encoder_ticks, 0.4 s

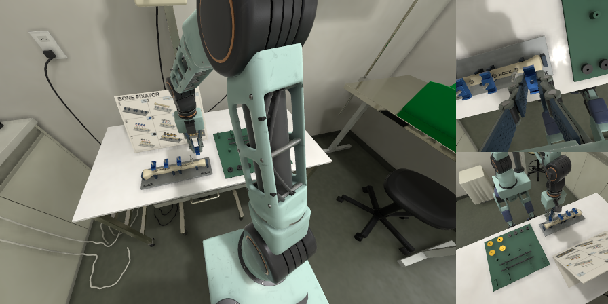R joints -13 21 6 108 -4 52 21, 463 135 918, 0 -2 -100, -1 -100 2, 17. Torso joints 289. Base. Camera -5 115 1421, 62 -16 -76, -26 -97 0
1898,2285,2111,3273,2007,2640,2287,17,289,0,0,2048

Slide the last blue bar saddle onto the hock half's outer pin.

1858,2307,2121,3249,2005,2641,2336,0,289,0,0,2048
